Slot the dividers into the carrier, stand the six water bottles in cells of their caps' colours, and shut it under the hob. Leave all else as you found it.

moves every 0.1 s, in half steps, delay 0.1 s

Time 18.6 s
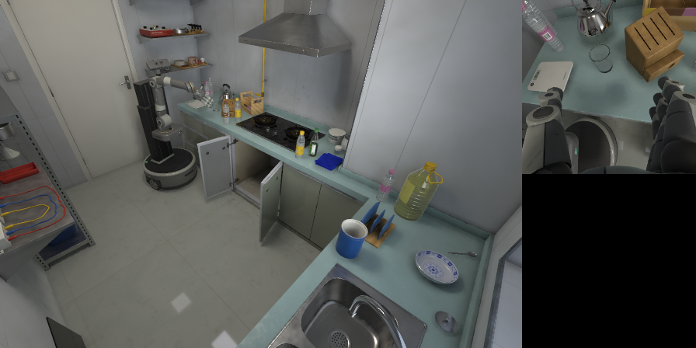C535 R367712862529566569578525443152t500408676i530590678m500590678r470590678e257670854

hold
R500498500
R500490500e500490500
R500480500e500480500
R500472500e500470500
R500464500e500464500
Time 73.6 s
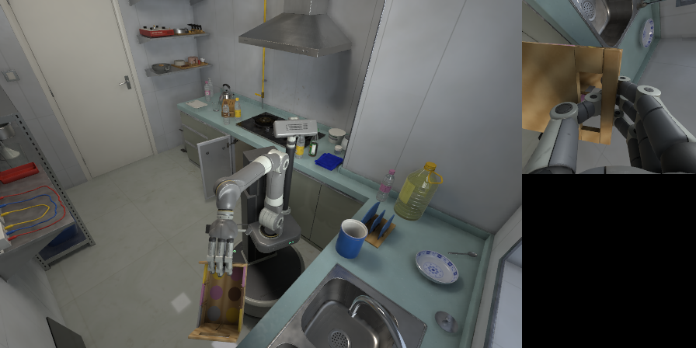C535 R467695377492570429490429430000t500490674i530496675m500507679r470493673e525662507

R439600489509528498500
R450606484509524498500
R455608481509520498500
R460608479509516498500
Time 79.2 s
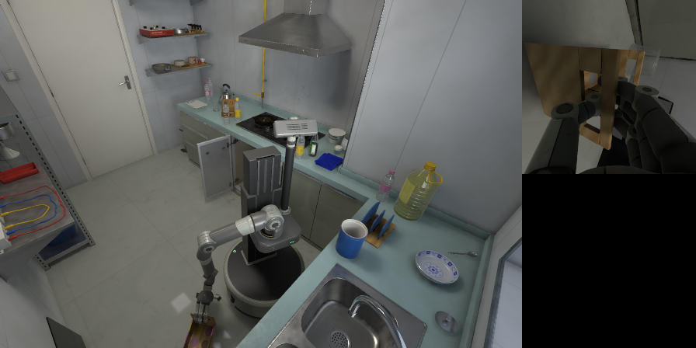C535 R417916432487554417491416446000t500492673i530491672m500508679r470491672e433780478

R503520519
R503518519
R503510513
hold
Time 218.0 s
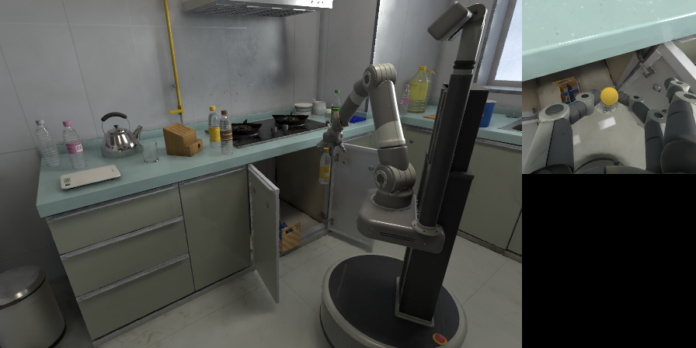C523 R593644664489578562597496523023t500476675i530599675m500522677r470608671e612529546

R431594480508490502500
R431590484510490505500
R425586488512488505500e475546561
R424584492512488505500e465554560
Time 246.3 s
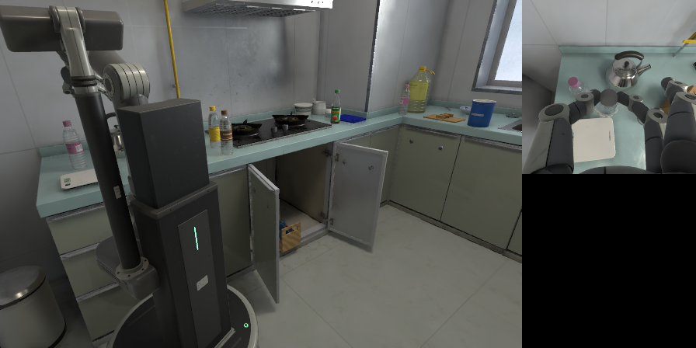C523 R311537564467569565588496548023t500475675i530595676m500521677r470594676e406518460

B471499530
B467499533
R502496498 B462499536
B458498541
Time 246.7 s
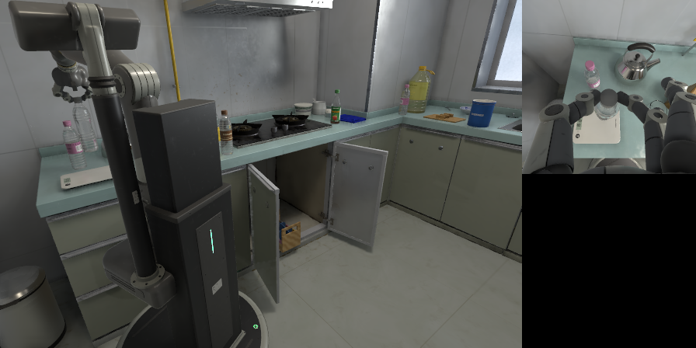C523 R312538543461569561582496557023t500475675i530595676m500521677r470594676e419518449

B454498546
B451498549
B447497552
R502496498 B444497556
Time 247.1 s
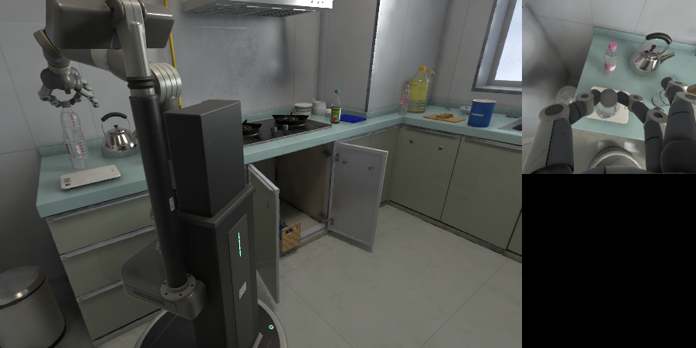C523 R317537518453569555574496568023t500475675i530595676m500521677r470594676e433518441

B441497558
B438496561
R502498500 B435496564
B434496564
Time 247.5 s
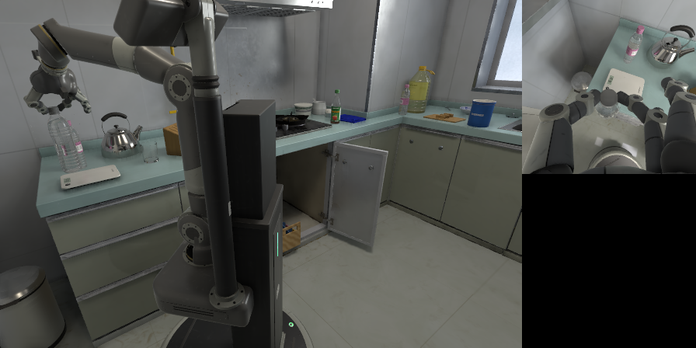C523 R332537479442569544557496582023t500475675i530595676m500521677r470594676e465518428

B432496567
B430495569
B429495571
B429495570
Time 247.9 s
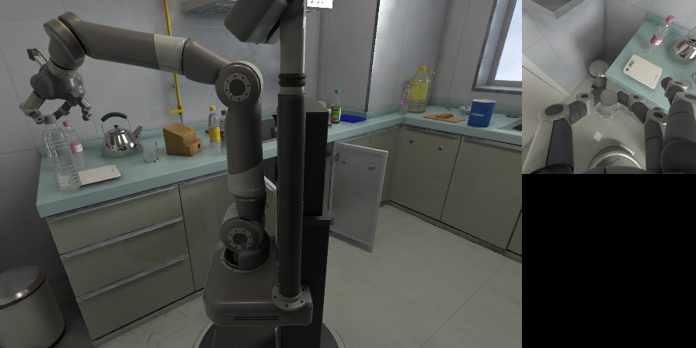C523 R352537449435569532541496591023t500475675i530595676m500521677r470594676e488518424

B428495570
B427495571
R502496500 B428495571
B429495571
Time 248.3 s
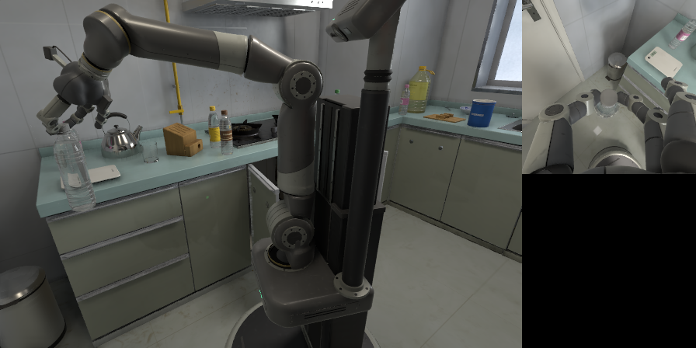C523 R383537418429569516519496598023t500475675i530595676m500521677r470594676e520518425

B429495570
B430495568
B431495567
B433495565
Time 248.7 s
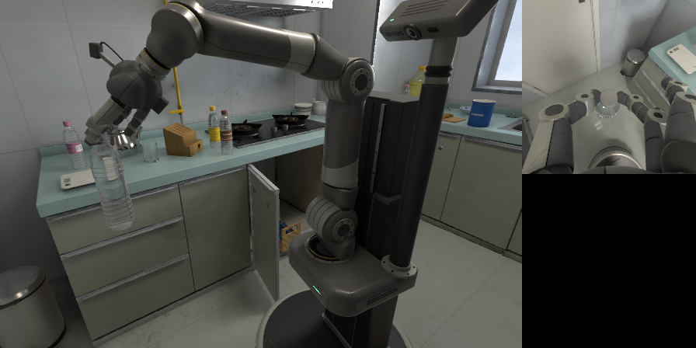C523 R419537396427569500497496600023t500475675i530595676m500521677r470594676e552518432

B436495562
B439496560
B441496557
B443496554
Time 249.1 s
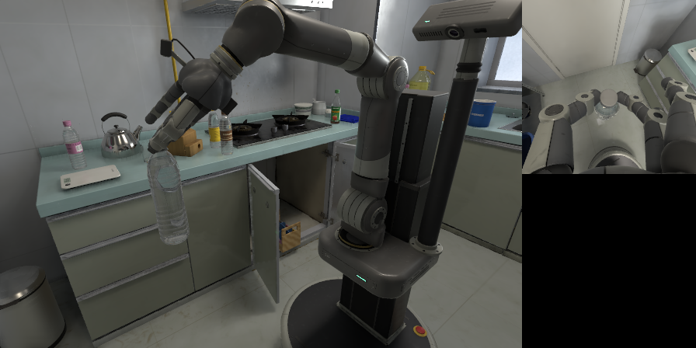C523 R459537381429569484475496597023t500475675i530595676m500521677r470594676e584518449

B446496550
B450497545
R500498502 B455497541
B459498537
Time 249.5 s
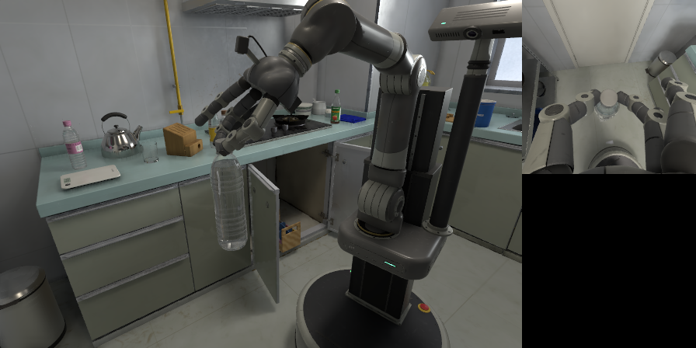C523 R489537377433569473459496591023t500475675i530595676m500521677r470594676e602518464

B462498532
R498498502 B466498529
B471499524
B476499518
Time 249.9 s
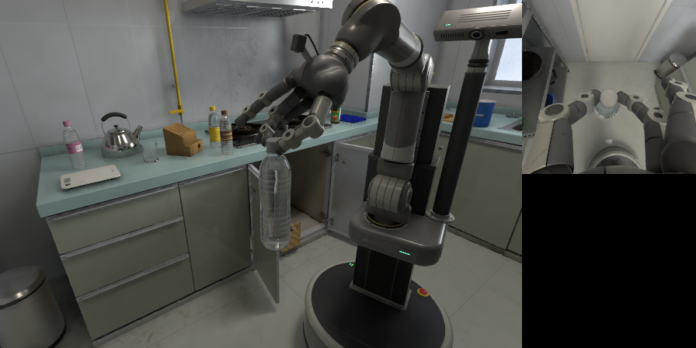C523 R510537377436569466450496586023t500475675i530595676m500521677r470594676e612518475

R498498502 B480499514
B485499510
B490500506
B494500504
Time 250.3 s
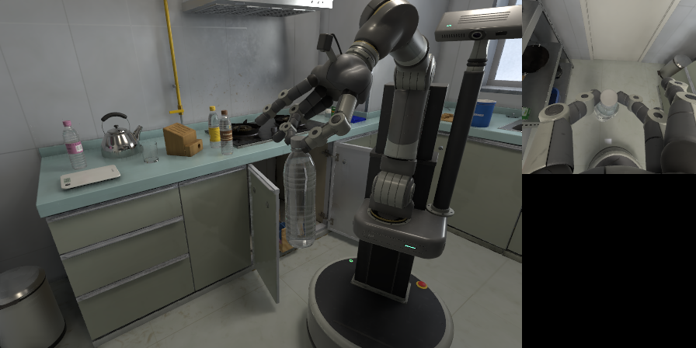C523 R518537379438569463446497584023t500475675i530595676m500521677r470594676e617518481

B497500501
B495500493
B490500483
B483500471
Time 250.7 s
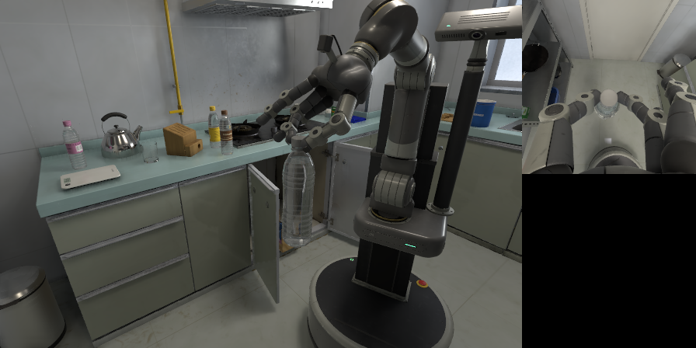C523 R518538381437569464447496585023t500475675i530595676m500521677r470594676e617518482

R500494504 B477501459
R500496504 B471501446
B467502437
R502496504 B463503430
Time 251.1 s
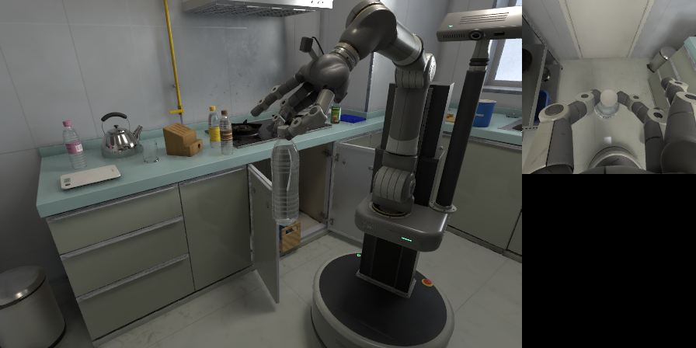C523 R511537408433569473460496592023t500475675i530595676m500521677r470594676e624518494

Rt500524490m500464483 B459503425
B456504422
R502496502 B455504419
B454505419
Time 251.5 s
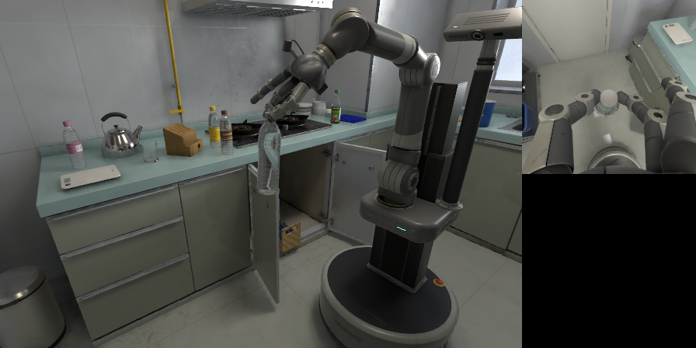C523 R506537452428569489482497598023t500475675i530595676m500521678r470594676e636518509

B453505419
B454505422
B455504426
R502498498500502500500 B457504431
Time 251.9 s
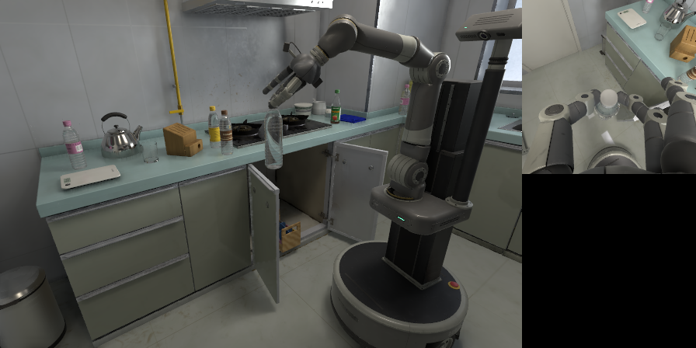C523 R512537498428569507506497600023t500475675i530595676m500521678r470594676e653518521

B461504436
B465503442
R500498498 B469503452
B474503459
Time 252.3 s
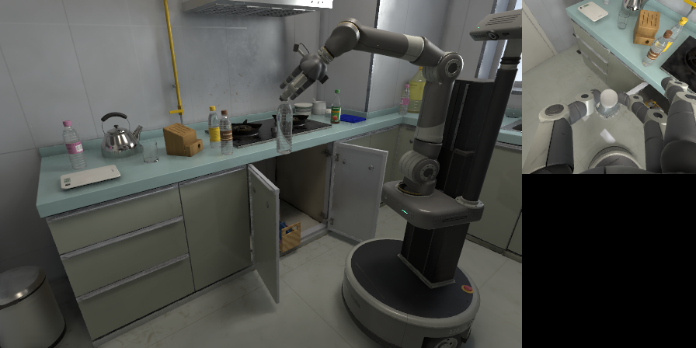C523 R526537531431569521526497597023t500475675i530595676m500521678r470594676e668518528

B480502469
B486502479
R500498496 B491502487
R500498496
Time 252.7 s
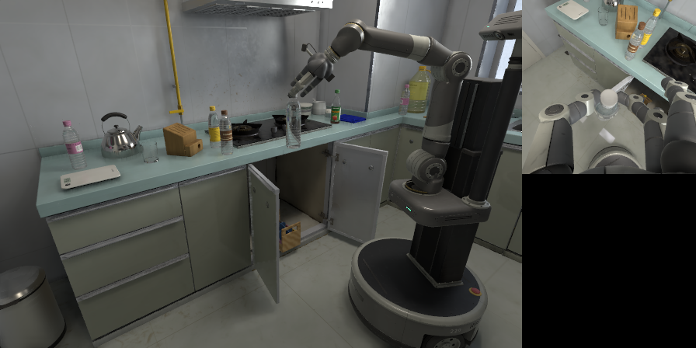C523 R533537543432569526533497594023t500475675i530595676m500521678r470594676e674518530

hold
hold
hold
hold
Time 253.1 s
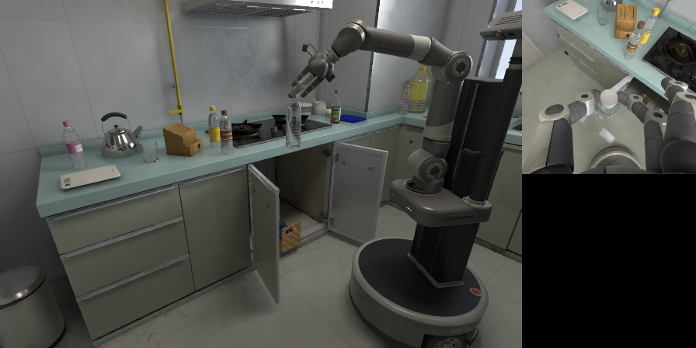C523 R533538542432569526533496594023t500475675i530595676m500521678r470594676e674518530

R500496500500498500500
hold
hold
hold
